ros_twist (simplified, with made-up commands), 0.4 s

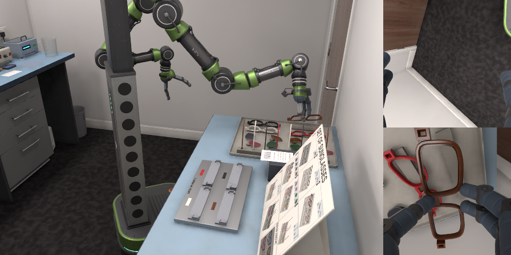R 621 -497 987, 29 -9 -95, 73 66 16, 29, tips 0 -23 145, 12 23 146, -12 23 146. L 235 192 919, 51 -16 -84, -82 20 -53, 126, tips 0 75 145, 12 -74 147, -12 -74 147. Base. Camera -316 -1705 1652, 28 85 -44, 95 -32 -2

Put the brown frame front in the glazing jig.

right_twist: {linear: {x: -0.141, y: -0.092, z: 0.112}, angular: {x: -0.10, y: -0.98, z: -0.94}}
right_gripper: {position: 0.014}
right_thumb: {thumb_x: 0.000, thumb_y: 0.000, thumb_z: 0.000}
right_index: {index_x: 0.000, index_y: 0.000, index_z: 0.000}
right_middle: {middle_x: 0.000, middle_y: 0.000, middle_z: 0.000}
left_twist: {linear: {x: 0.000, y: 0.000, z: 0.000}, angular: {x: 0.00, y: 0.00, z: 0.00}}
left_gripper: {position: 0.126}
left_thumb: {thumb_x: 0.000, thumb_y: 0.000, thumb_z: 0.000}
left_index: {index_x: 0.000, index_y: 0.000, index_z: 0.000}
left_middle: {middle_x: 0.000, middle_y: 0.000, middle_z: 0.000}
cmd_vel: {linear: {x: 0.000, y: 0.000}, angular: {z: 0.000}}
